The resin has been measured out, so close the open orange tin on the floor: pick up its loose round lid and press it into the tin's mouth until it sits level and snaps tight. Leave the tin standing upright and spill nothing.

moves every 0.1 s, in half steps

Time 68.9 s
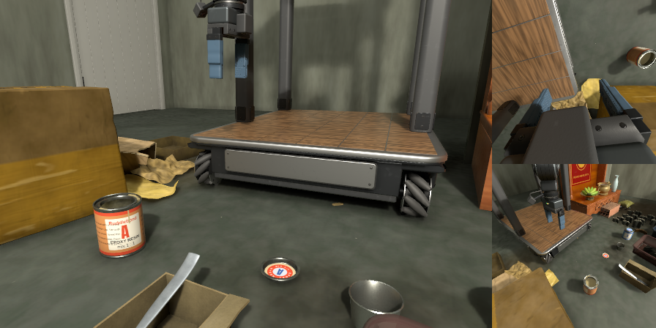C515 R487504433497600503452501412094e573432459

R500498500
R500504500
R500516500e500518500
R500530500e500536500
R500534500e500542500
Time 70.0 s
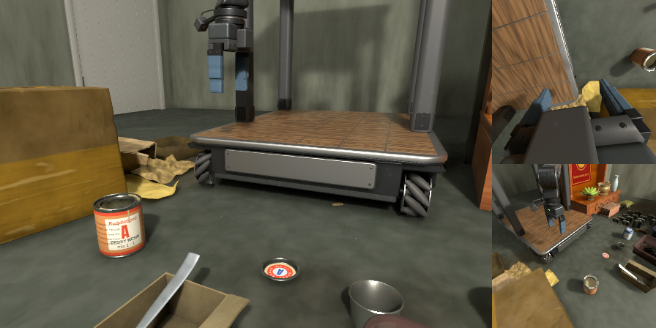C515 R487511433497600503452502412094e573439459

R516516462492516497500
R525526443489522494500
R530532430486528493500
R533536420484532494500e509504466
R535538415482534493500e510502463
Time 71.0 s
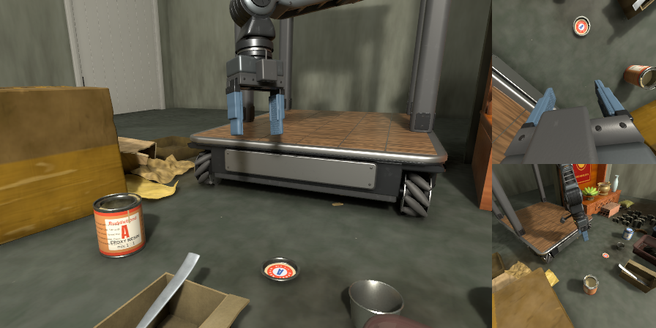C515 R502531395504597478413492451078e576440443

R525546419483534492500e495504465
R525550417483536492500e493506464
R523552418482536493500e490506463
R522554420482536493500e486508463
R517556425482534493500e478510464
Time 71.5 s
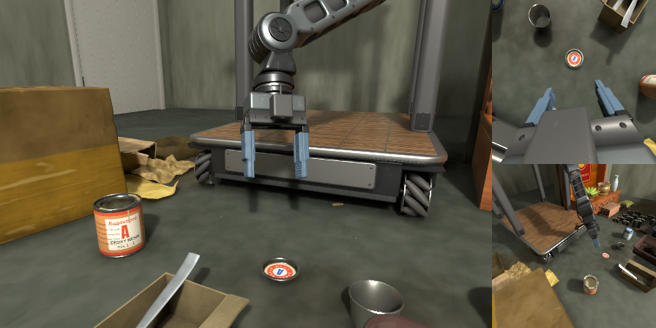C515 R508545373501593462402493482078e573442434

R512560427482534493500e469514464
R510562432483534492500
R504554446486530493500
R500544461489522496500
R498530475492514497500
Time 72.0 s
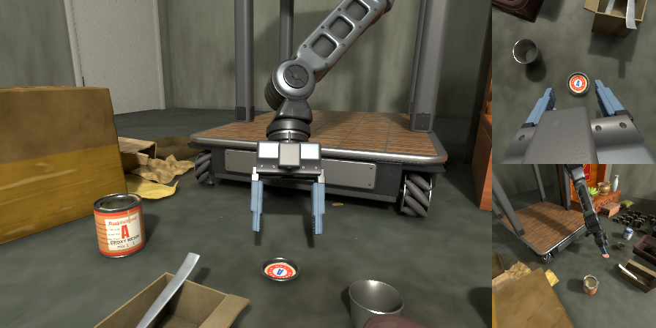C515 R510561357494587451400499510078e564446426

R498518486495510498500
R499506494
R501502497
R500498500
hold
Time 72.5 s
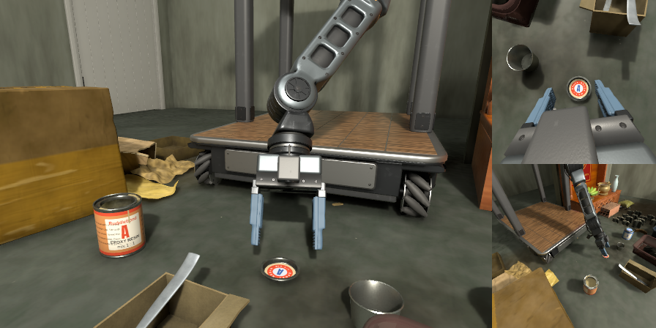C515 R510564355492586450401500514078e560447425

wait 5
R500494500
hold
hold
R500496500
hold
R500498500
R496506495
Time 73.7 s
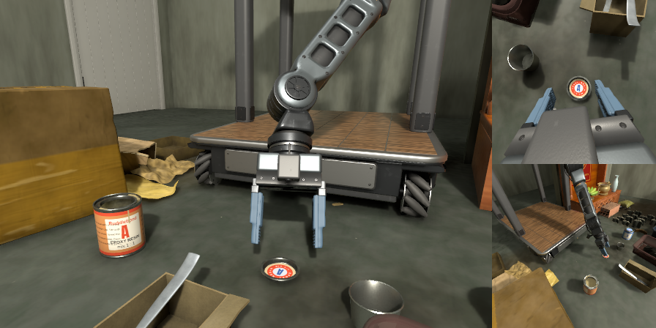C515 R510563355493586450401500514078e561447425

R492516492
R490524491
R490526493
R492524497
R497516499497500499460
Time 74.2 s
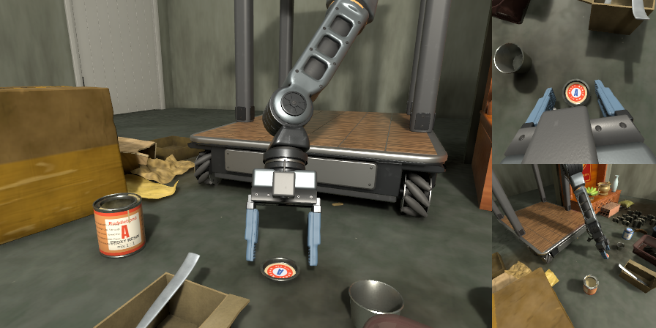C515 R508570353493586450401500514078e551449425

R500510500498500501460
R500504500500500500460
hold
R498496501500500500460
R500496500500500500460
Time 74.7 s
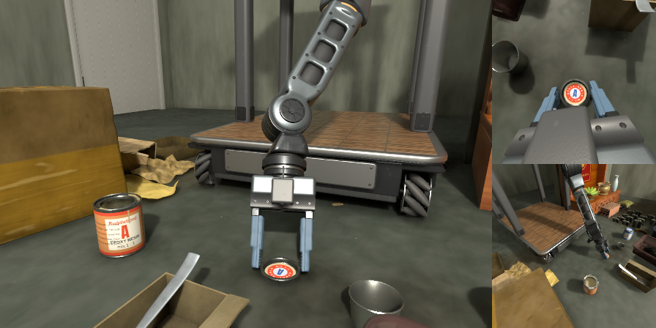C515 R508571354493586449401500514059e549450425

R500496500500500500490
R500498500500500500490
R500498500500500500490
hold
R500496500
Re504498494
hold
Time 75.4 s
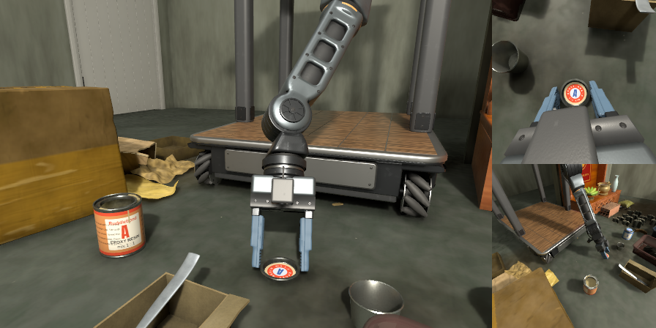C515 R508571354493586450401500514058e549450424

hold
hold
R499488498498506501500
R497476499498512501500
R494462501500520500500
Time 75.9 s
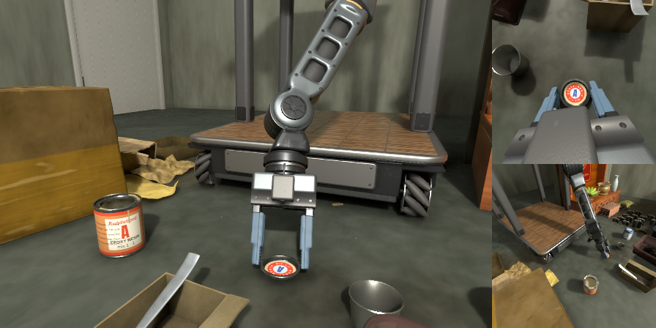C515 R508570353491586449401500517058e552449424

R486452504500528500500
R479442507500534500500
R471440508500538500500e570466451
R463440510500538500500e559464441
R457444512500540500500
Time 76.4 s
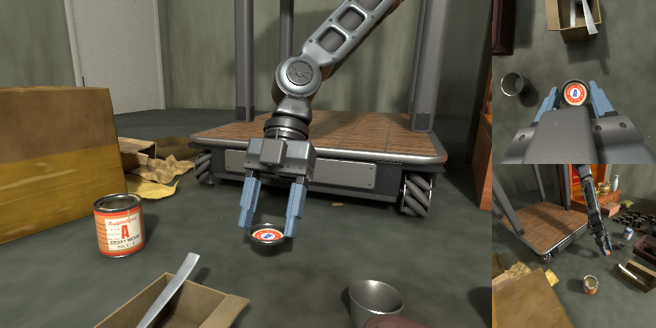C515 R502556355477586455411500546058e570441414

R454448514500540500500
R452454515501538502500
R446456517501538502500
R445458518500538500500
R441462519498540501500e488470424
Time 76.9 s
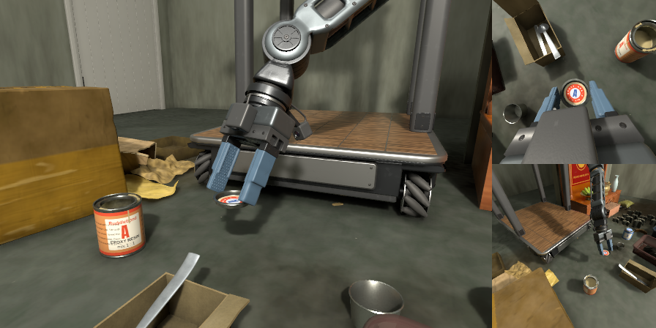C515 R489544360462586466433500574058e575433397

R441468519498538501500
R439472520500538500500
R439476520500538500500
R437480521501538502500
R435482522501538502500
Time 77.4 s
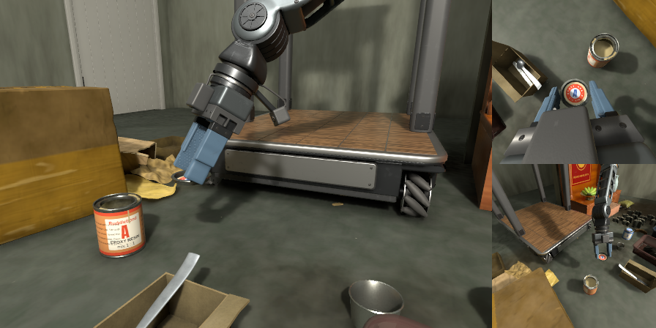C515 R473538365452586481462500593058e566426378

R438486523500538500500
R438488523500540500500
R436492524500538500500e409468433
R436496524500538500500e400468441
R438500523500538500500
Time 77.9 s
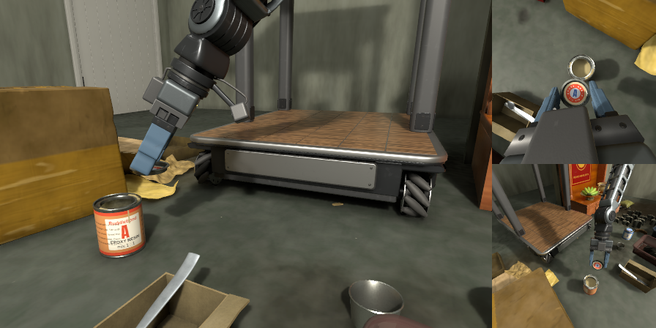C515 R456537371449586498497500600058e545418361

R442502521500536500500
R450504520500532500500
R461504515500526500500
R474502511500516500500
R484500507500510500500
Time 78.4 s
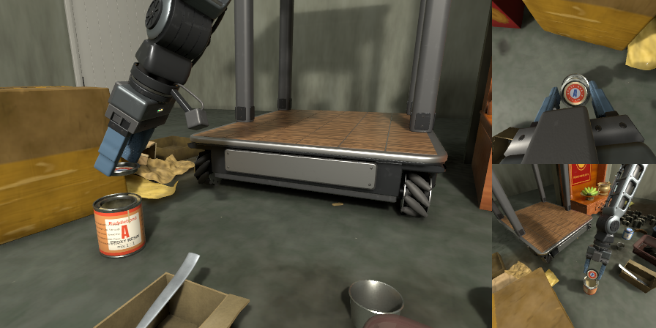C515 R444538375450586512522500597058e523413355

hold
R498498501500502500500
hold
hold
hold
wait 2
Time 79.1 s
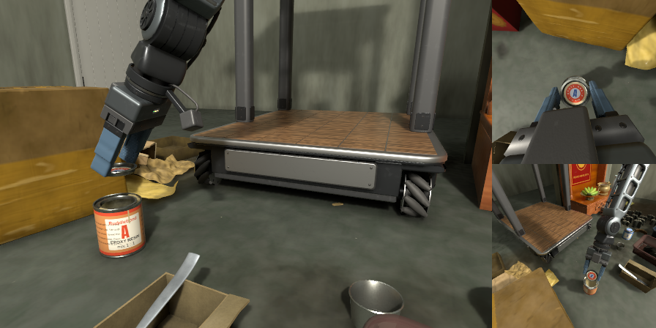C515 R443538375450586513525500597058e521413355

R496510500
R491526500
R491538500
R495540498
R499536498
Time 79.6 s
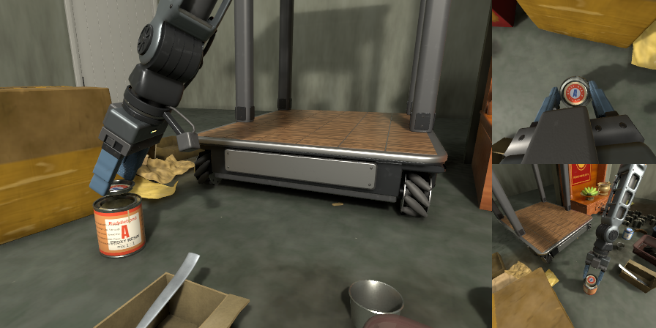C515 R442547375450586513525499597058e517418360

R500528500
R500518500
R499512503
R499506498
R500504500500500500513
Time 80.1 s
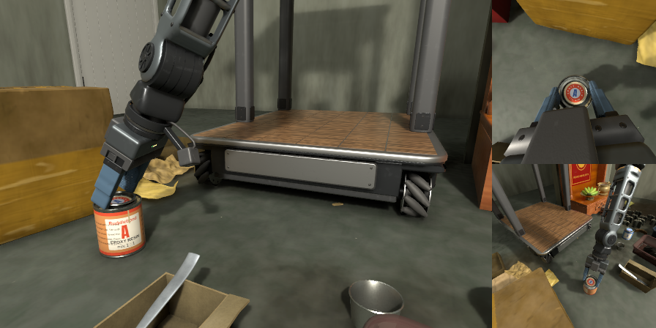C515 R442551375450586513525500597058e514422364

hold
hold
hold
hold
hold
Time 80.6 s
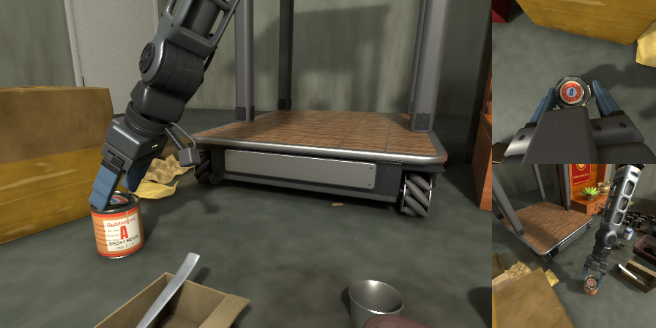C515 R442551375450586513525499597071e514422364

hold
hold
R498486501
R496474502500500500475
R497476499
hold
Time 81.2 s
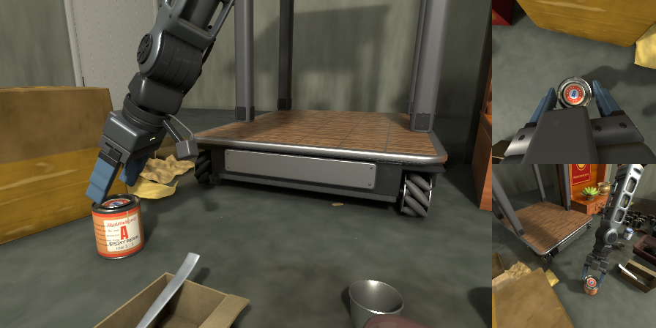C515 R441548375450586513525500597071e515420362

hold
hold
hold
hold
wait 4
R498496501
